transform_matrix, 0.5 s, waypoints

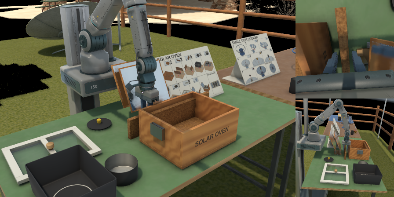R 452 51 95, -1 0 -100, -100 -6 1, 34. Base. Camera 1415 -607 656, -76 52 -39, 57 82 -2
matrix: 0.060 -0.998 -0.011 0.452 -0.998 -0.060 -0.003 0.051 0.002 0.011 -1.000 0.095; gripper: 0.034
base: 0.000 0.000 0.000

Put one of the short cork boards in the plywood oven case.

matrix: 0.060 -0.998 -0.009 0.452 -0.998 -0.060 -0.003 0.049 0.002 0.010 -1.000 0.087
